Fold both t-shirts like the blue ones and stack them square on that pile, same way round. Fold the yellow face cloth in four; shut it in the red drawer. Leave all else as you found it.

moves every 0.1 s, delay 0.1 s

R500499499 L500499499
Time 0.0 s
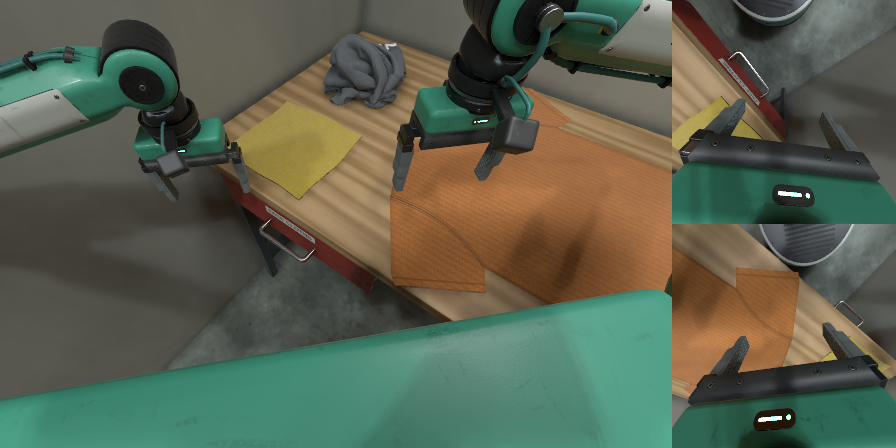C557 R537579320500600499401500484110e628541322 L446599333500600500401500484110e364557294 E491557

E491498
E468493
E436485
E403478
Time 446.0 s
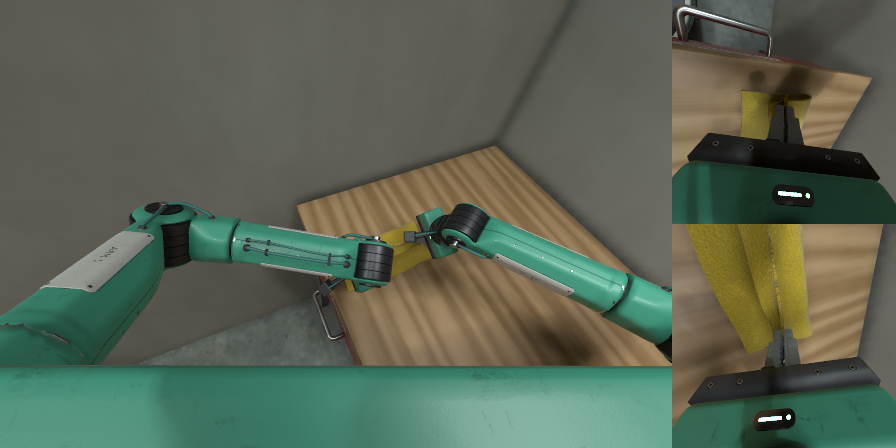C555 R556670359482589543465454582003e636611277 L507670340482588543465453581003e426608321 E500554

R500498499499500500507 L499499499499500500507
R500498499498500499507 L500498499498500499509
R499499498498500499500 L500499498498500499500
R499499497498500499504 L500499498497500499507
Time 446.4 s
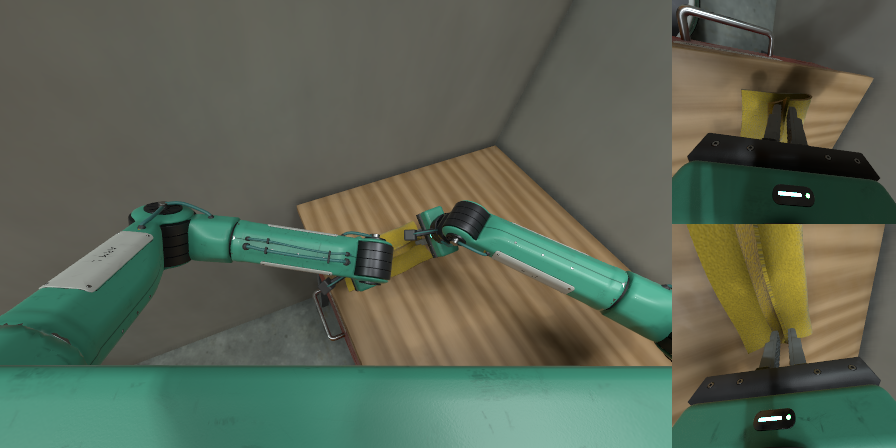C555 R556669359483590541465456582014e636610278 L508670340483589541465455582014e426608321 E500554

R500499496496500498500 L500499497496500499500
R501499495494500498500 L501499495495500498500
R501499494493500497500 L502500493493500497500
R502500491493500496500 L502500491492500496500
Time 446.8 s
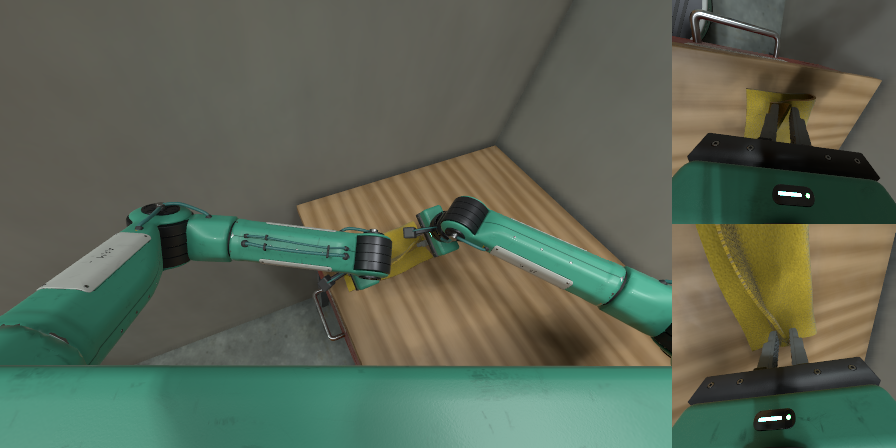C555 R557670358486593533464464586017e635610280 L508670338485593533464464586017e424609321 E500554

R503501489493500497500 L503500490493500497500
R504501488493500497503 L504501488493500497503
R505502487493500497500 L505502487493500497500
R504503487493500497500 L504503487494500497500
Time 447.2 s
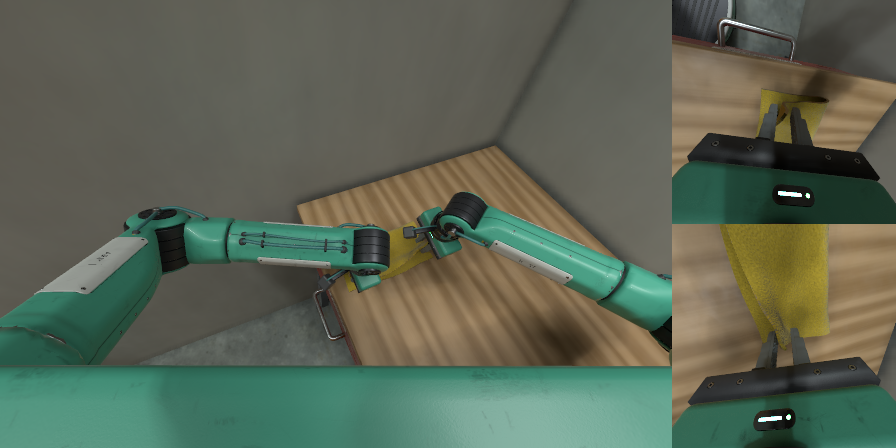C555 R558670353490596524462474589020e635609281 L510670334490597524462474589020e424610320 E500554

R504503487495500498500 L505504486496500498500
R504503487497500499500 L505504486497500499500
R505504486498500499500 L505503486498500499497
R505502486498500499500 L504502486498500499500
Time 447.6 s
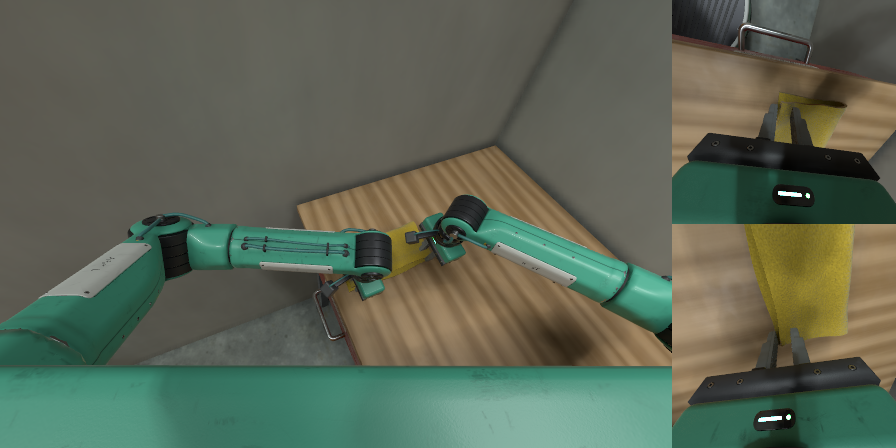C555 R561672348492598518462481590020e636608280 L513673328492598518462480590020e424613318 E500554

R505498486497500499500 L504499487497500499503
R504495487497500498500 L504495488497500498505e502499501
R504490488496500498500 L504490488496500498500
R503485489496500498505 L503485489496500498508
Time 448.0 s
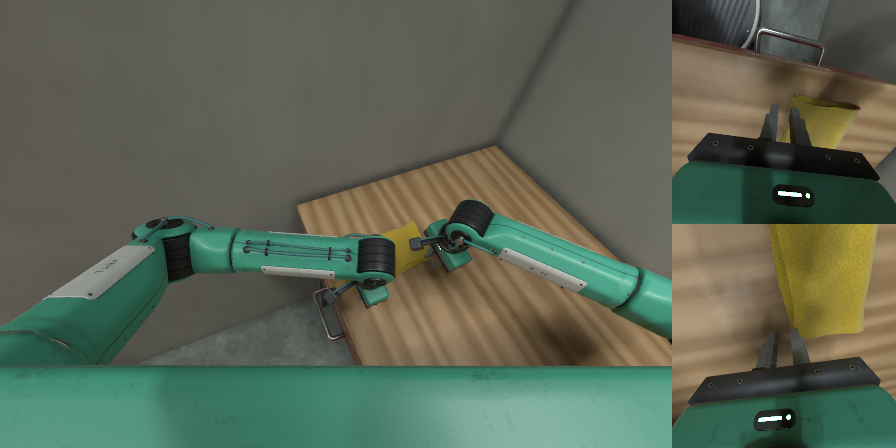C555 R563671342495599513461486591020e639606278 L515671322494599513461486591017e426614317 E500554

R503482492496500498500 L502482492496500498500
R501481494496500498509 L500481494496500498512
R500480496496500498500 L500480496496500499500
R500479497496500498500 L500480497496500499500
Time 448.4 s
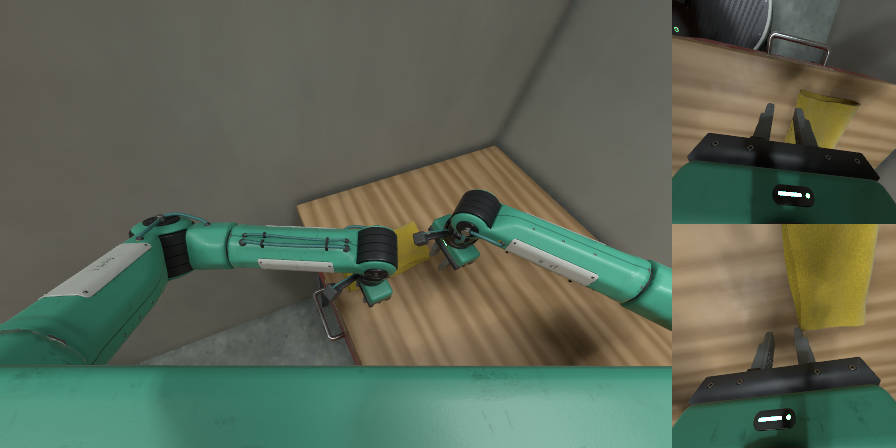C555 R564663339497600507461493592029e640603280 L516663320497600507461493592029e425612318 E500554

R500483498497500499500 L500484498497500499500
R499489499 L499490499
R499494499499500500500 L499494499
R499498499499500500503 L499498499500500499503
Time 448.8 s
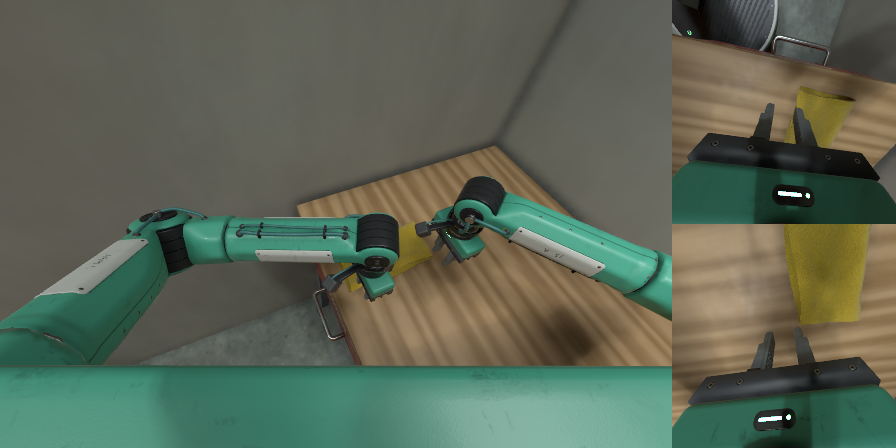C555 R565658339498600504461496592029e640602282 L516658319498600504461496592029e425611319 E500554

hold
hold
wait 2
R499499500500501499500 L498498498500501500500
R499498501500502499500 L495498497500502500500
